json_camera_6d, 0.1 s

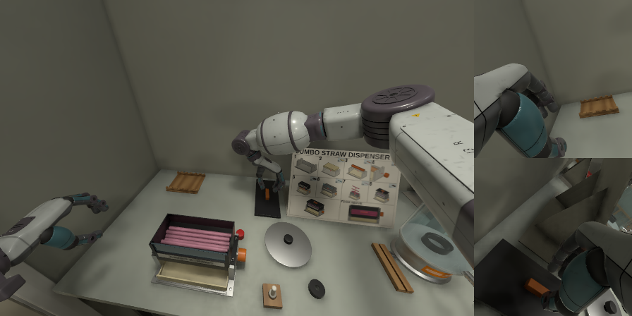R 150 133 751, 2 91 41, 99 4 -13, 35, tips 21 31 154, 30 87 155, 5 87 154. L -386 173 436, 16 40 90, 22 88 -42, 46, tips 21 -24 153, 30 -91 155, 6 -91 154. Base. Camera 588, 0 -84 -54
{"right": {"position": [0.150, 0.133, 0.751], "rotation": [0.132, -0.409, 0.903, 0.991, 0.041, -0.127], "gripper": 0.035, "thumb": [0.021, 0.031, 0.154], "index": [0.030, 0.087, 0.155], "middle": [0.005, 0.087, 0.154]}, "left": {"position": [-0.386, 0.173, 0.436], "rotation": [0.962, -0.269, -0.051, 0.222, 0.878, -0.425], "gripper": 0.046, "thumb": [0.021, -0.024, 0.153], "index": [0.030, -0.091, 0.155], "middle": [0.006, -0.091, 0.154]}, "base": [0.000, 0.000, 0.000]}

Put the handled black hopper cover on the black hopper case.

{"right": {"position": [0.147, 0.154, 0.766], "rotation": [0.132, -0.410, 0.903, 0.991, 0.040, -0.127], "gripper": 0.029, "thumb": [0.021, 0.033, 0.154], "index": [0.030, 0.083, 0.155], "middle": [0.006, 0.084, 0.154]}, "left": {"position": [-0.386, 0.173, 0.437], "rotation": [0.962, -0.269, -0.052, 0.222, 0.877, -0.425], "gripper": 0.047, "thumb": [0.021, -0.024, 0.153], "index": [0.030, -0.091, 0.155], "middle": [0.006, -0.091, 0.154]}, "base": [0.000, 0.000, 0.000]}
